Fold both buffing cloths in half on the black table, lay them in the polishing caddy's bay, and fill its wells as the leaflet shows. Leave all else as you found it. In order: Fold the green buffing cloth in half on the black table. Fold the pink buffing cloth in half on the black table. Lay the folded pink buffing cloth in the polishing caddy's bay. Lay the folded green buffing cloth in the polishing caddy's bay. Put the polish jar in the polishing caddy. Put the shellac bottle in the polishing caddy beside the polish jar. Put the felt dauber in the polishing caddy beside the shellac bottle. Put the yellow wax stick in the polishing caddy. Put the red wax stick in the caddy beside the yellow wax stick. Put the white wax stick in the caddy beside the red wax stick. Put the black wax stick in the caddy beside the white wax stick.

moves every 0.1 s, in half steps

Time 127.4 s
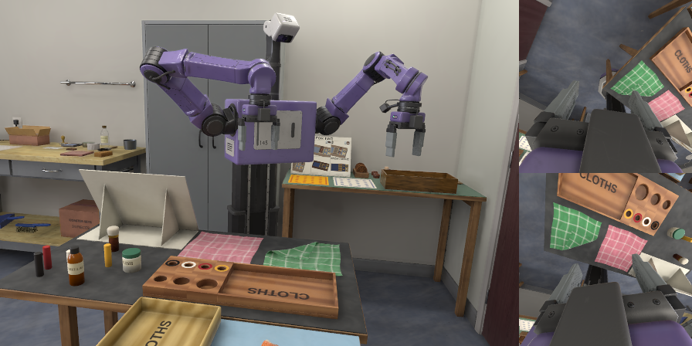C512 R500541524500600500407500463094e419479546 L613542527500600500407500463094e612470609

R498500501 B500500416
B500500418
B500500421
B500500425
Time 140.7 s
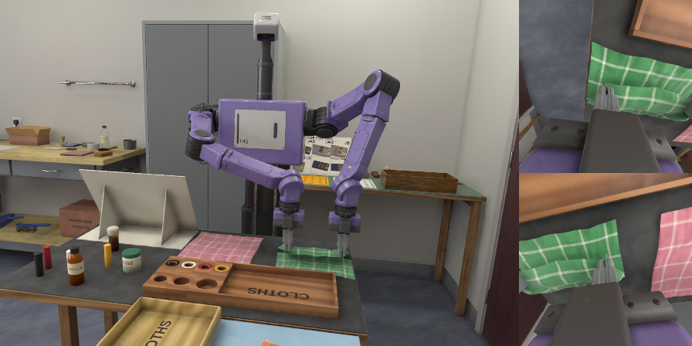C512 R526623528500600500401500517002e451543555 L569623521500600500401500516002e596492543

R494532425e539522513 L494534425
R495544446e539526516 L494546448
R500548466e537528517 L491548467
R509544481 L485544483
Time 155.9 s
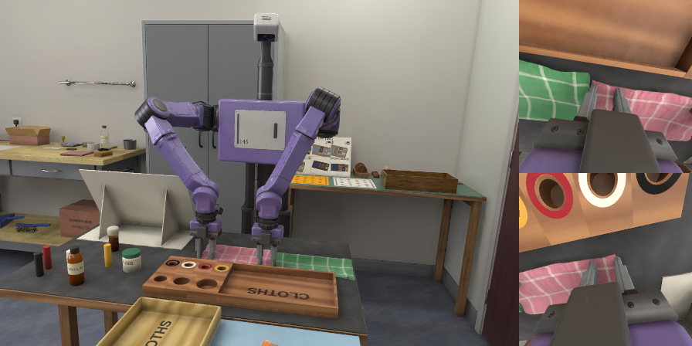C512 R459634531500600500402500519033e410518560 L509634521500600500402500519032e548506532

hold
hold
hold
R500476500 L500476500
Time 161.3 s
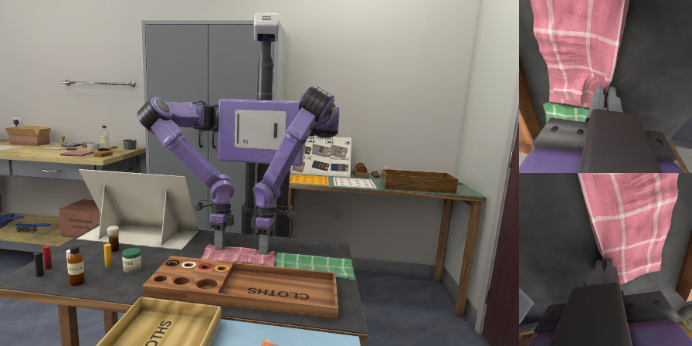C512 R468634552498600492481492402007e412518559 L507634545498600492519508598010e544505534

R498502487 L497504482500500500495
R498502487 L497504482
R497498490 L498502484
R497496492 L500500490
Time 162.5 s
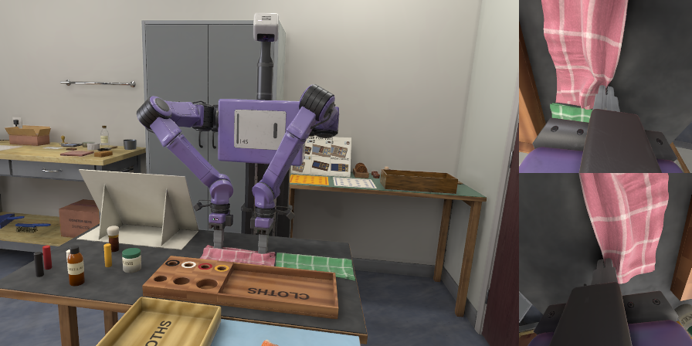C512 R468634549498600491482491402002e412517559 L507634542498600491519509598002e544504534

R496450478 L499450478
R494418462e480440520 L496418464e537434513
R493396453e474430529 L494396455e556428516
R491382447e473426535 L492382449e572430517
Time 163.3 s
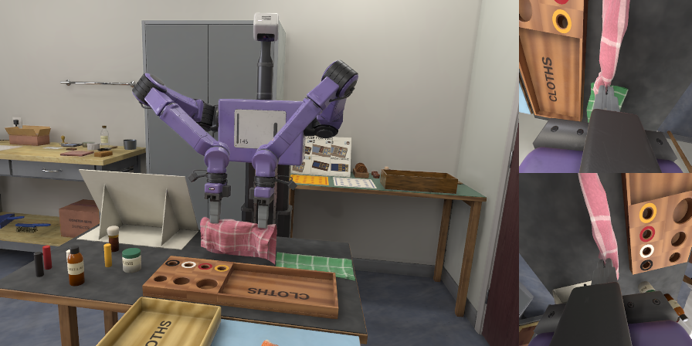C512 R466602532498599490482490402002e406498567 L506602525498599490519511598002e563485539

R542460382485500503500 L543460384487500502500e561500502
R554486374482500503500 L556486374484498502500e552514496
R558500370481498504500 L562500372481498501500e547522493
R561506371480498503500 L562506372480498503500
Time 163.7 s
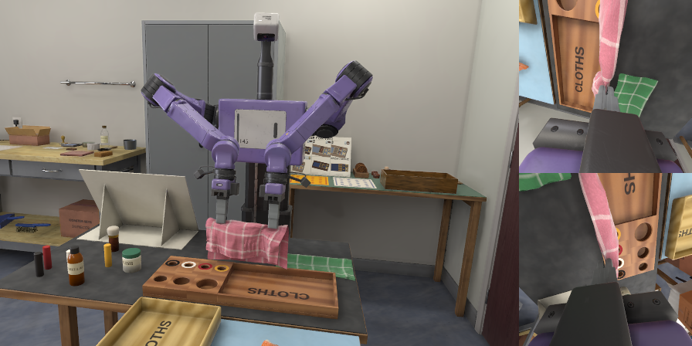C512 R475597511496598481482481403002e417499561 L514597504496598481518519597002e573486539

R562508372480498503500 L561506373480498503500
R562508372480498503500 L562508375480498503500
R561508373478498504500e589558469 L562506375480498503500e531536487
R559506375478498504500e588564475 L560508379480498503500e528540487
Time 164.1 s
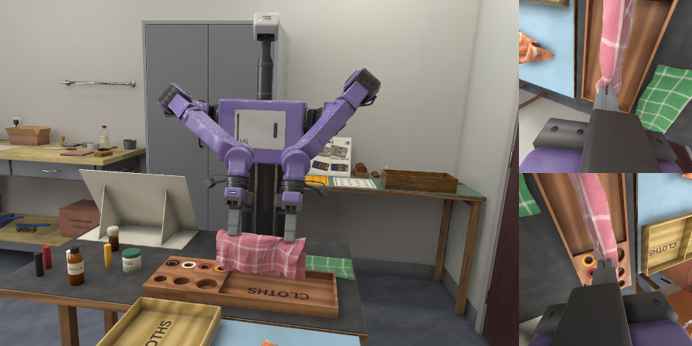C512 R484597491495596472484472405002e432507554 L523598484495596472517529594002e579492537

R555506385480500503500 L556506384481498504500
R544506405483500500500 L546504407484498502500
R533504431486500501500 L533502431488500501500
R519502459 L519500461493500500500
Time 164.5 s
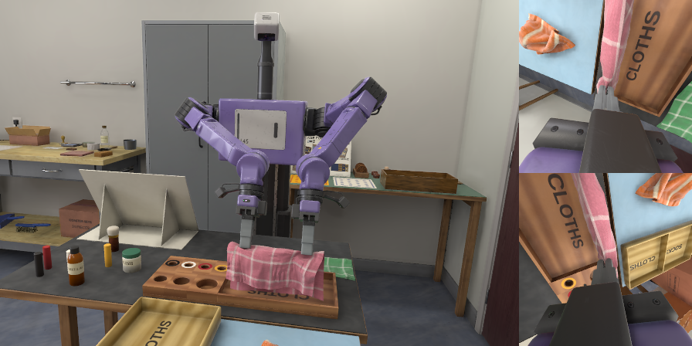C512 R494599471494592462485462409002e446518552 L533599464493592462515539591002e583498535

hold
hold
L499500498
hold
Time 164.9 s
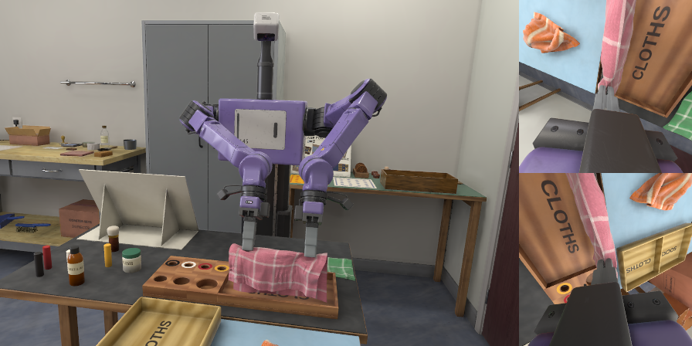C512 R495599469494591460485460410002e449520552 L534599462493591460515540590002e583499535

hold
hold
hold
hold
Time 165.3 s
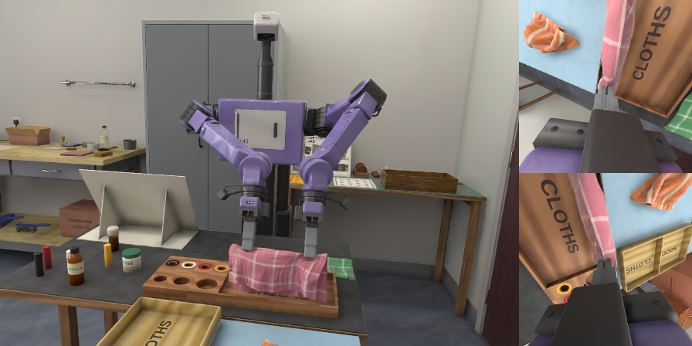C512 R495599469494591460485460410002e449520552 L534599462493591460515540590002e583499535

R500520510 L501518512
R503540520 L504540522
R506560538504500499500 L507560540504500499500e494512495
R508568551507500500500 L508566551507500500500e498516494
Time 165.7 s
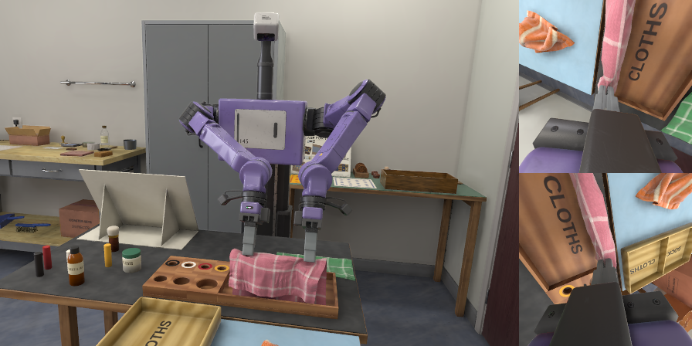C512 R495603471494591460485460410002e448521552 L534603464493591460515540590002e582500534

R509572563512500499500 L511570562510500497500e498518494
R510572567512500499500 L511570566510500497500e498518494
R510570567513500498500 L511570569513500498500
R510568567512500499500e493526500 L510568567513500498500
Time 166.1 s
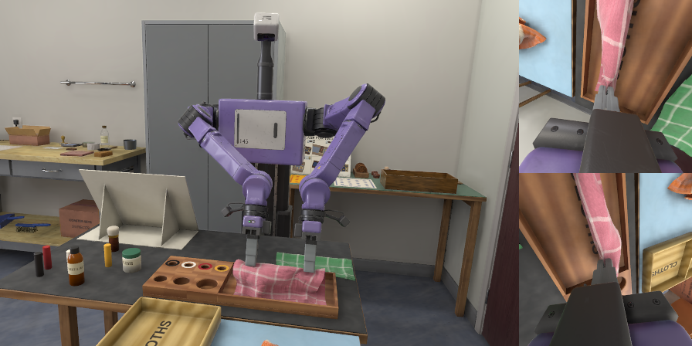C512 R497617483494594467485466407002e448524552 L536617476494594467516534593002e581503533

R509564560512500499500e494528502 L511566562510500497500
R508558554509500498500 L509558553509500498500
R506550542 L508550544
R505538534504500499526 L507538532504500499526
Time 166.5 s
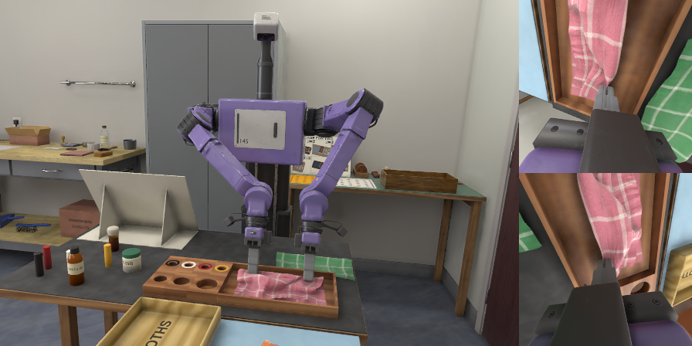C512 R499626492495596472484471406002e447528552 L538626485495596472516529594002e580507532

R503522520 L503522520
hold
R501500502500500500500
hold
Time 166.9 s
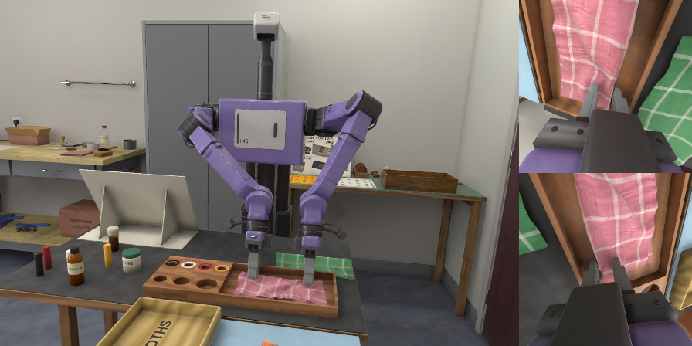C512 R499630495495596473484473405028e447529552 L538630488495596473516527595028e579508531

hold
R500500500
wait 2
R498478497 L499478496
R497460490496500501500 L498462487
R491460464488500501500 L495462459e508492504
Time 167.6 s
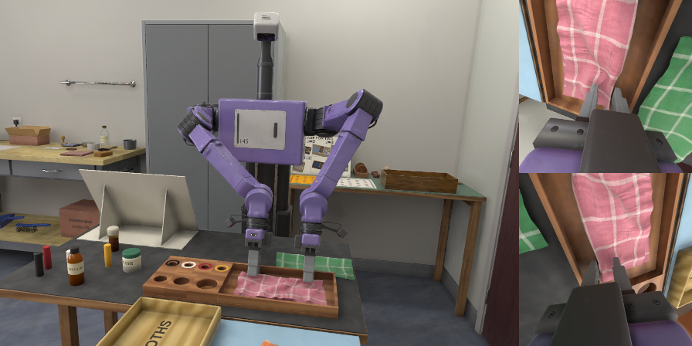C512 R499627494495596472484472405028e447527552 L538627487495596473516527595028e580506532

R486478443482500503500 L489480431e499520496
R481494427480500503500 L485496412e494546489
R483504426478500504500 L486506411
R485512442482500503500 L488516429
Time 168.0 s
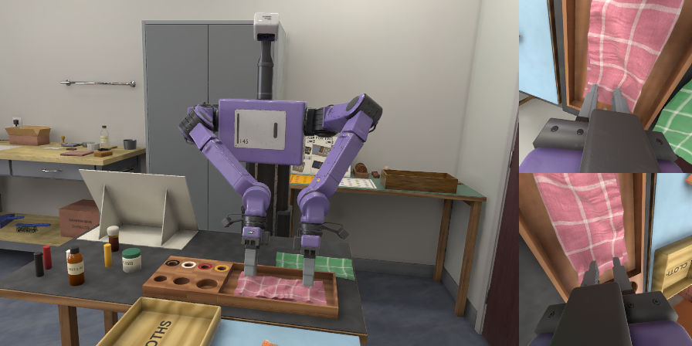C512 R496625483494592462485461409028e448527552 L536625474495596473516527595028e579512531

R492520462487500502500 L493522453
R495524479 L498526477
R496524488 L503524488
R496518488 L512518489
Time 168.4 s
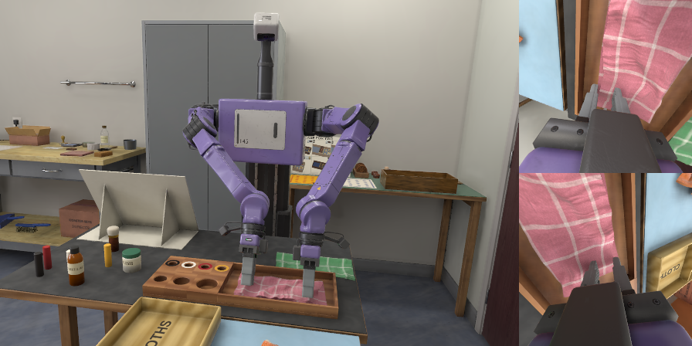C512 R495628478493590457485456411028e451532553 L536629468495596473516527595028e577518529

R495510484 L518510487
R495504479 L521502485
R496500478 L521500485
L514502489
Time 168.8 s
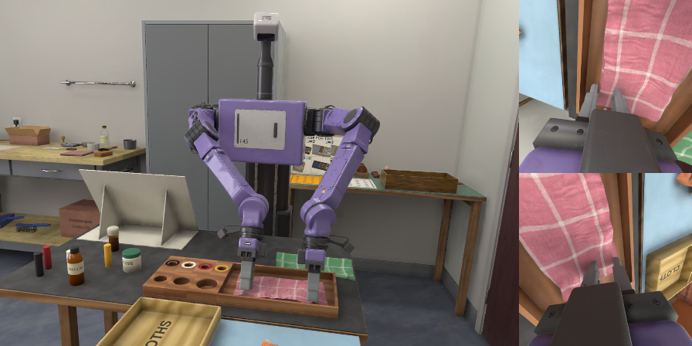C512 R494630475493590457485456411028e453535553 L539630466495596473516527595028e578520529

hold
hold
hold
R500476500 L500476500
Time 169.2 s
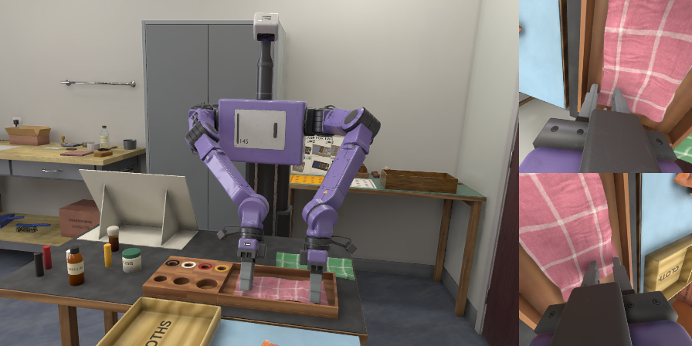C512 R494629474493590457485456411028e453536554 L540630465495596473516527595028e579521529

R504452505e478462491 L502452506
R517434530504500499500 L514434529502500499500
R533438562510500497500 L527436564504500499500e552430524
R552462594516500498500 L543458595507500500500e563434531
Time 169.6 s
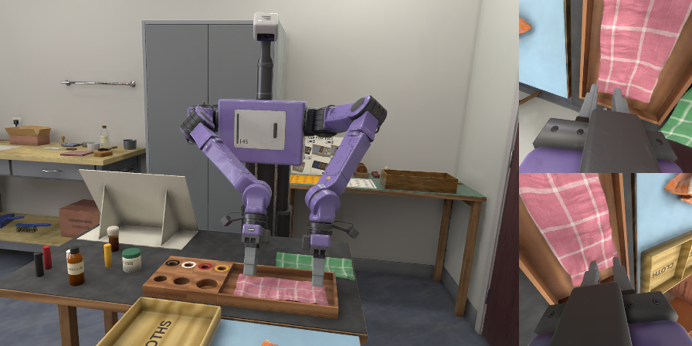C512 R497619480494591460485459410028e450527552 L542620471496597474516526595028e583511532

R562488611518500497510 L553486615509500498510e565448534
R571506619520500497500 L557506625512500499500
R571512619520500497500 L558512626512500499500
R569512621520500497500e525488504 L556512627513498498500
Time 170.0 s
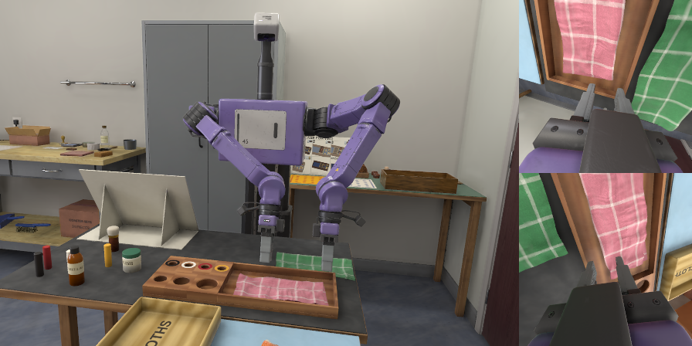C512 R509620500495595470484470406038e452521552 L552620492496598480516521596038e594503538

R568514623522500496500e522500503 L558510629512498496500
R568512623522500496500e514516502 L558510629512500496500
R570512622522500496500e518524501 L556510627512500499500e564490547
R568512619520500497500e514538502 L556512623512500499500e563496548
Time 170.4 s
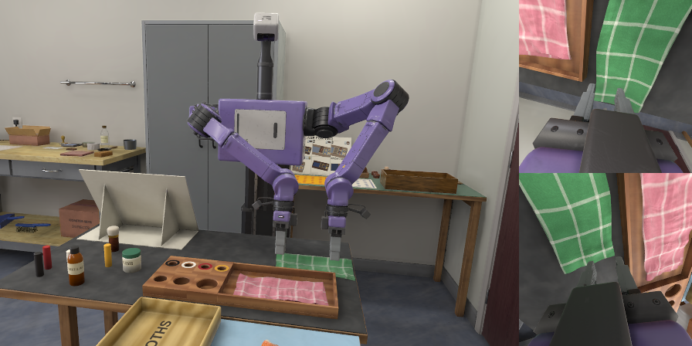C512 R521622522497598482484482403038e455522553 L562622514498599486516514598038e604499545

R563512610518500497500e518536504 L551512616512500499500e561500549
R550512588515500497500e512542503 L542512594509500498500
R535512564510500497500e512540503 L528512569506500498500
R519510536e507528502 L516510538
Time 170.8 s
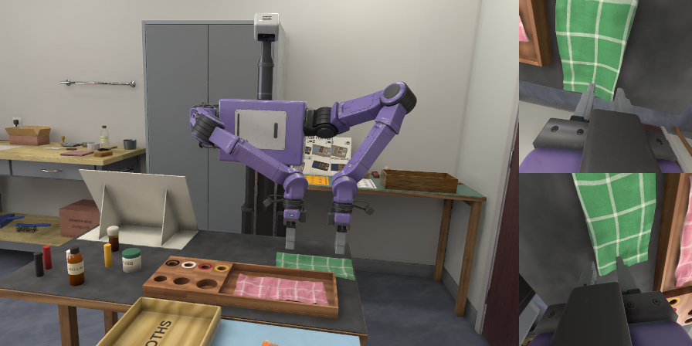C512 R530624536499600490483490402038e458529553 L569624530498600490516510598038e613499553

Re501514502 L507506517
hold
hold
hold
R500516503 L498514504
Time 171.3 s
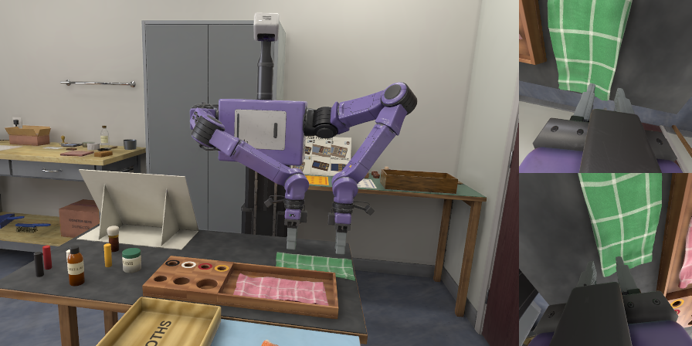C512 R531624537499600491483491402038e458530553 L570624531498600491516509598038e614500553

R498530504e502532503 L498530504
R498544504501500502500e500550507 L498544507
R498544504e499550508 L499546506502500499500
R498540504 L499540506
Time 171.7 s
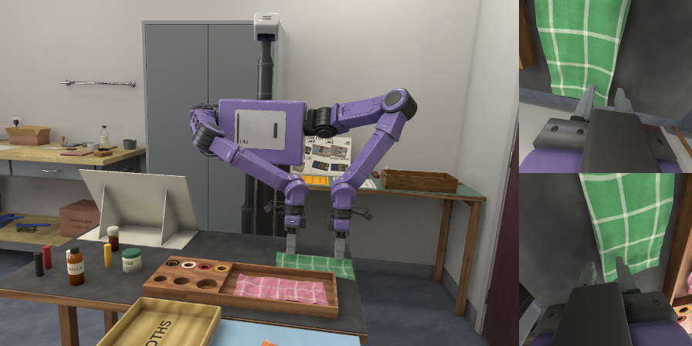C512 R531631538498600491483491402038e458537554 L570631532499600491516509598038e614506551

R498530504 L500530503
R498518501 L498516501
hold
hold
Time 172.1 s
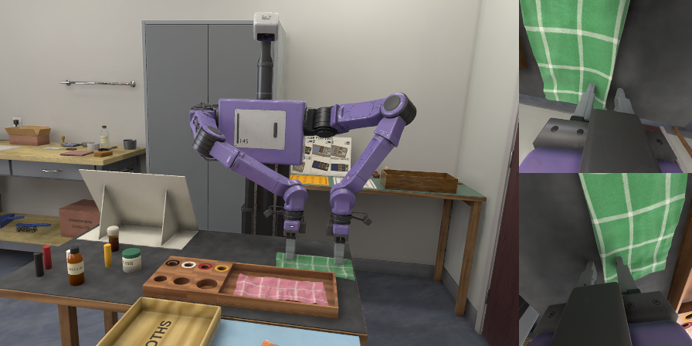C512 R530634538498600491483491402038e458540555 L570634532499600492517508598038e613508549

R500504500502498499493 L499504498501500502492
R500504497 L499504496
R500504493500500500492 L500504493498500501485
R499504488 L499504488
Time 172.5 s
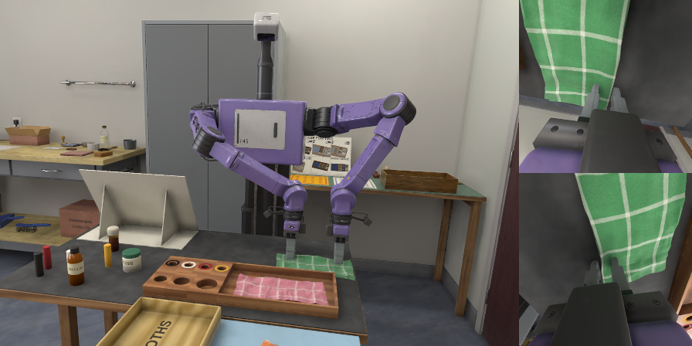C512 R530634539499600492484492402024e458540555 L570634532499600492517508598023e613508549

R498504487498500501492 L498504487498498501490
R498504484 L498504487500498500490
R499502486500500500492 L498504487500500500494
R498502484 L499502486
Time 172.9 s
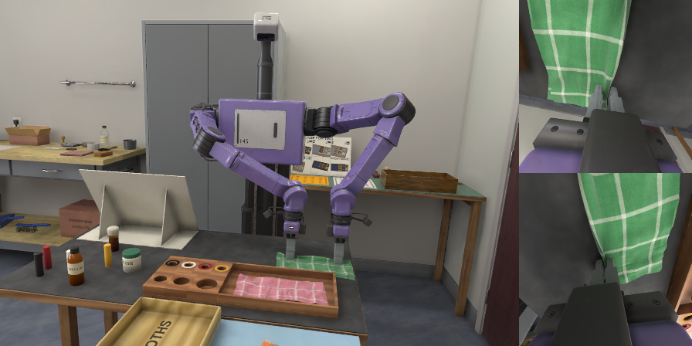C512 R530634537498600492484492402007e458540555 L569634531499600492516508598014e612508548

R497502485 L498502484498500501493
R497502485 L500504483
R498502484 L499504486
R499498488 L501500487
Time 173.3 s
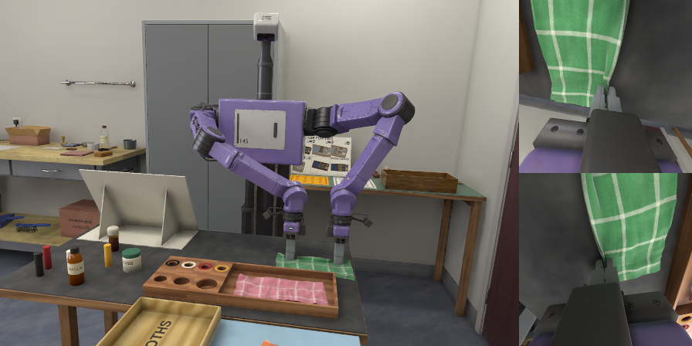C512 R530634535499600492484492402007e458540555 L569634529498600492516508598008e611508547

R500496493 L501496492
R499494496500500500495
L500498497
L500500500500500500495
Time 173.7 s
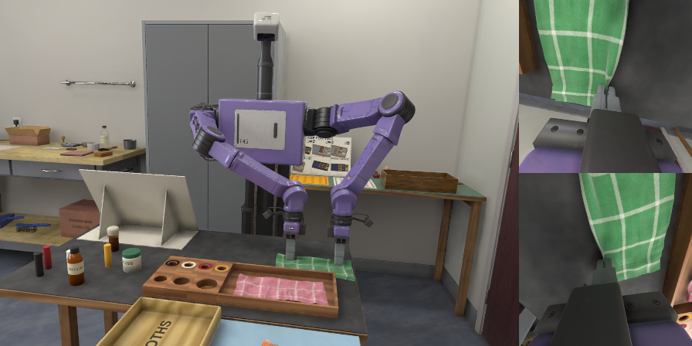C512 R530634534499600492484492402002e458539555 L569634528498600492516508598006e611507547

hold
hold
hold
L501506504
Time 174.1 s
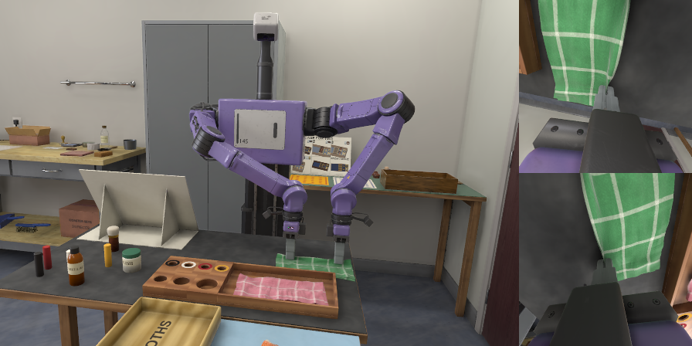C512 R529634534499600492484492402002e458539555 L569633527498600491516509598003e611507547

hold
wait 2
R499478488 L501482494
R498450477e487476492 L498456484
R494418462e479460488 L495422466e491434519
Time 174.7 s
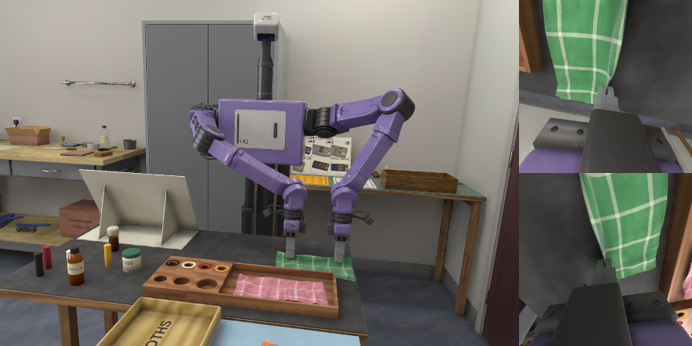C512 R530630533499600492484492402002e457538554 L569630526498600492516509598002e610504548

R491396454e476448488 L491396454e493424530
R489382448e479440488 L490380446e497424540
R487378442498500501500e481440491 L487378442e502434543
R482386431496500501500e481446494 L480386433497500500500e498450534
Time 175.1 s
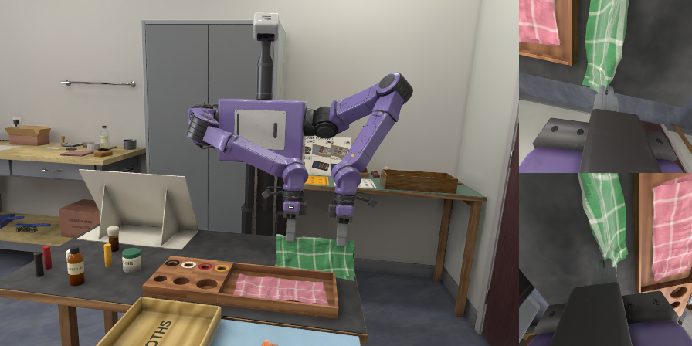C512 R528614525499600492484492402002e453528553 L567614519498600492516509598002e610491554

R470400418493500500500e479454495 L471400420493500500500e489466516
R453428403488500501500e476468498 L452428401488500501500e469480485
R437456390482500503500e473484497 L437456387484500502500e450494460
R426484383478500504500e473498497 L425482381480500503500e436506443
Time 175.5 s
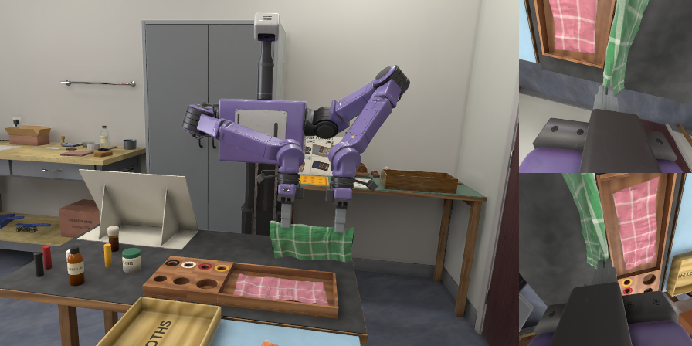C512 R522597511498599487484487402002e449522552 L562598504498599487516513598002e605487553

R421496379476500505500e472506499 L421496379476500505500
R421502379476500505500e476512498 L419502380475500506500
R422504381476500505500e483514497 L421504382474500505500
R424504387475500503500e487518499 L423504385475500503500e447518465
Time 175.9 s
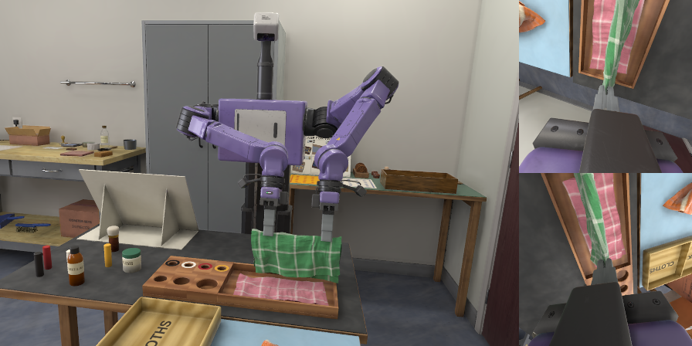C512 R507596487495596473485472405002e445523552 L547597481496596473515527595002e593490543

R429504393477500502500e493518500 L428502392476500505500e427530455
R440502412481500501500e497516500 L441502409481500504500e438528463
R456502433487500502500e504512502 L455502432485500503500
R474502462491500502500e501508502 L474502462
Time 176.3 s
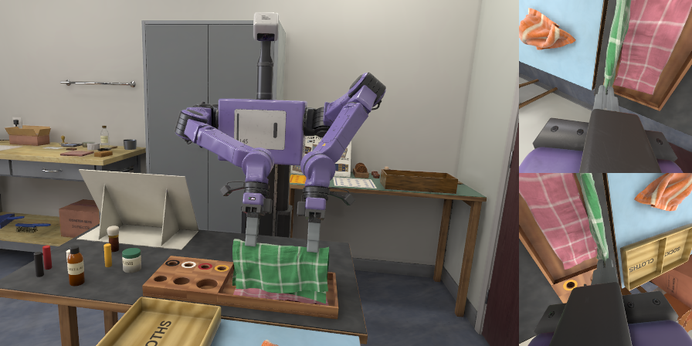C512 R496597471494592462485462409002e444526552 L535597464494592462515538591002e582495536

hold
L499500496497500500500
hold
hold
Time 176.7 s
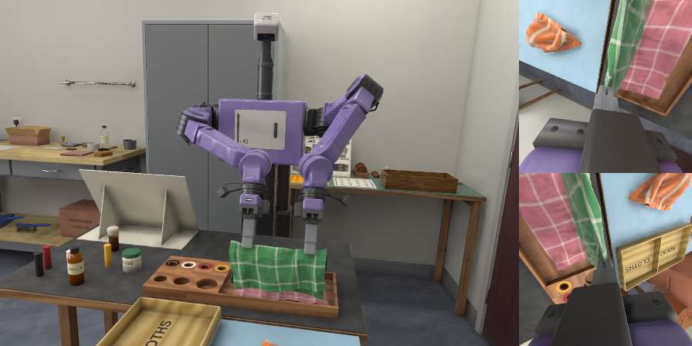C512 R495597469493592460485460410002e444527552 L534597462493592460515540590002e580496535

hold
hold
L501500502
hold
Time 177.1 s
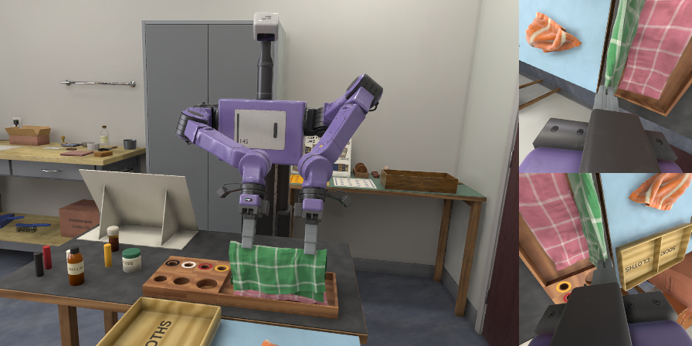C512 R495597468494592460485460410002e444527552 L534597462494592460515540590002e580496535

R502514509 L502514509
R503532518 L503534518
R505554534503500500500 L505554534503500500500
R507564547507500500500 L507564547507500500500
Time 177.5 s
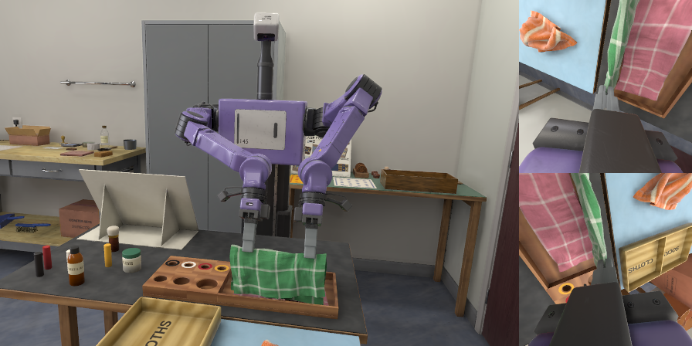C512 R495600470494592460485460410002e444528552 L534600464494592460515540590002e579496535

R509570560509500498500e486526501 L509570560509500498500
R511570566512500499500e485528503 L511570566510500497500
R511570569513500498500e484530505 L511570569513500498500
R510570567513500498500 L511570569513500498500
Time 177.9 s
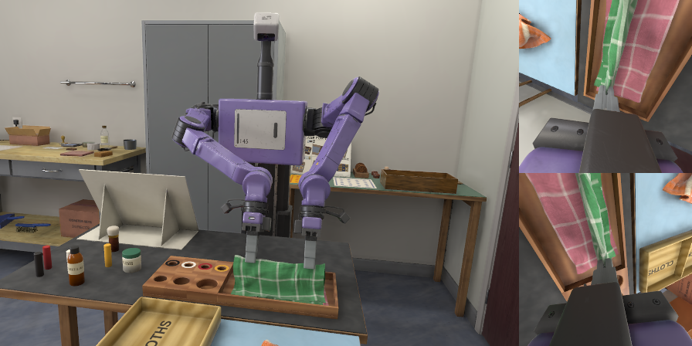C512 R497612480494594465485465408002e441532552 L536612474494594465515535592002e576498534

R509566563513500498500 L510566564513500498500e493524490
R510560557510500497500 L510560557510500497500e491520492
R507550547507500500500 L507550547507500500500e491520492
R506544535504500499526 L504542536503500500526e490518493
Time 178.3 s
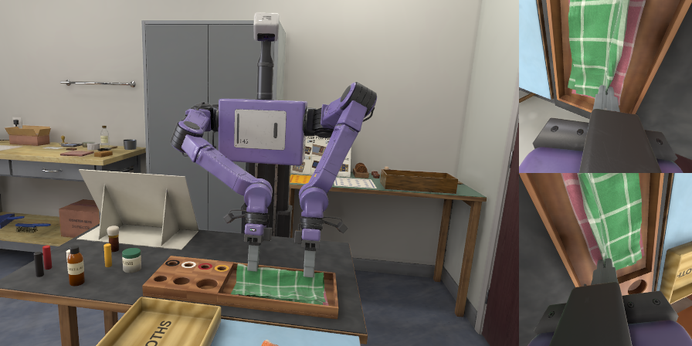C512 R499625492495596473484472405002e440536553 L538625486496596472515528595002e575502532

R504528522 L502528523e492510496
R501514512500500500500 L501512512
hold
hold
